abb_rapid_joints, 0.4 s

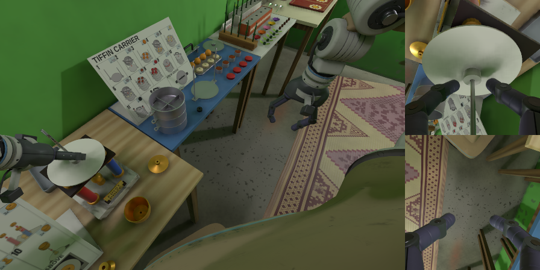R joints 133 77 -123 134 -84 10 107, 270 -403 221, 6 7 -100, 79 61 9, 45, tips 0 -31 146, 0 31 147. L joints 107 32 -109 114 -58 -13 51, 449 152 214, 39 -23 -89, 50 87 -1, 34, tips 0 26 146, 0 -25 147. Torso joints 513. Base. Camera 85 -37 623, 52 -28 -81, -48 -88 0
T_ROB_R: MoveAbsJ [132.5,77.4,-123.4,134.2,-84.2,10.4,107.3], vmax, fine, tool0;
T_ROB_R: g_MoveTo 44.9;
T_ROB_R: Set_thumb [0.0,-31.0,146.0];
T_ROB_R: Set_index [0.0,30.6,147.0];
T_ROB_L: MoveAbsJ [106.7,32.0,-108.8,114.5,-57.9,-13.1,50.7], vmax, fine, tool0;
T_ROB_L: g_MoveTo 34.1;
T_ROB_L: Set_thumb [0.0,26.0,146.0];
T_ROB_L: Set_index [0.0,-24.7,146.8];
Set_torso [513.2];
Set_base [0.0,0.0,0.0];

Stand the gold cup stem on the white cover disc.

T_ROB_R: MoveAbsJ [132.5,77.3,-123.5,134.1,-84.2,10.4,107.4], vmax, fine, tool0;
T_ROB_R: g_MoveTo 45.1;
T_ROB_R: Set_thumb [0.0,-30.9,146.0];
T_ROB_R: Set_index [0.0,30.6,146.9];
T_ROB_L: MoveAbsJ [111.3,37.6,-105.8,124.9,-61.3,-9.4,51.4], vmax, fine, tool0;
T_ROB_L: g_MoveTo 34.8;
T_ROB_L: Set_thumb [0.0,25.7,146.0];
T_ROB_L: Set_index [0.0,-25.8,147.1];
